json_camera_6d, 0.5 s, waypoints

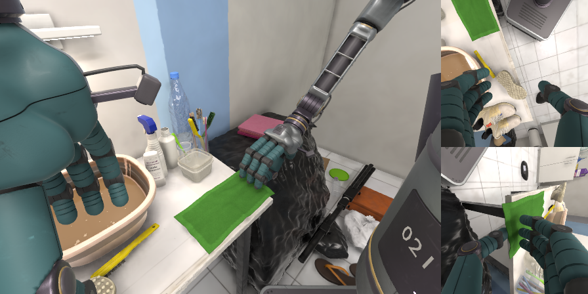R 125 116 738, -61 78 -11, -48 -48 -73, 21, tips 0 -27 232, 37 25 235, 0 23 235, -37 26 235. L -164 118 254, 4 84 54, 42 48 -77, 126, tips 0 78 232, 37 -76 235, 0 -76 235, -37 -76 235. Camera 519, -4 -84 -54
{"right": {"position": [0.125, 0.116, 0.738], "rotation": [0.626, 0.397, -0.671, -0.480, -0.482, -0.733], "gripper": 0.021, "thumb": [0.000, -0.027, 0.232], "index": [0.037, 0.025, 0.235], "middle": [0.000, 0.023, 0.235], "ring": [-0.037, 0.026, 0.235]}, "left": {"position": [-0.164, 0.118, 0.254], "rotation": [0.905, -0.258, 0.339, 0.425, 0.477, -0.769], "gripper": 0.126, "thumb": [0.000, 0.078, 0.232], "index": [0.037, -0.076, 0.235], "middle": [0.000, -0.076, 0.235], "ring": [-0.037, -0.076, 0.235]}}

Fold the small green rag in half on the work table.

{"right": {"position": [0.128, 0.112, 0.739], "rotation": [0.626, 0.397, -0.671, -0.480, -0.482, -0.733], "gripper": 0.005, "thumb": [0.000, -0.017, 0.232], "index": [0.037, 0.016, 0.235], "middle": [0.000, 0.014, 0.235], "ring": [-0.037, 0.017, 0.235]}, "left": {"position": [-0.164, 0.118, 0.254], "rotation": [0.905, -0.258, 0.339, 0.425, 0.477, -0.769], "gripper": 0.127, "thumb": [0.000, 0.079, 0.232], "index": [0.037, -0.076, 0.235], "middle": [0.000, -0.076, 0.235], "ring": [-0.037, -0.076, 0.235]}}
